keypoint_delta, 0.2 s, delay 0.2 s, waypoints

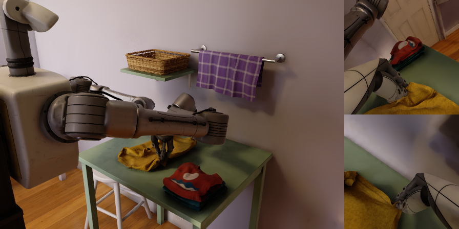R 115 610 1262, 0 100 1, 67 -1 74, 0, tips 18 46 134, 27 55 136, 5 53 137, -11 51 131. L -39 609 1075, 7 100 -5, -79 9 60, 0, tips 17 -41 135, 26 -55 136, 6 -53 135, -11 -52 131. Base. Camera 662, 0 36 93, 100 0 0

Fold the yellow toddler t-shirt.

R493496500502501508505500504t503528487i493481492m500488494r500501500 L492487505497501501497501501t504469485i494519491m500508496r500500500 B500500500
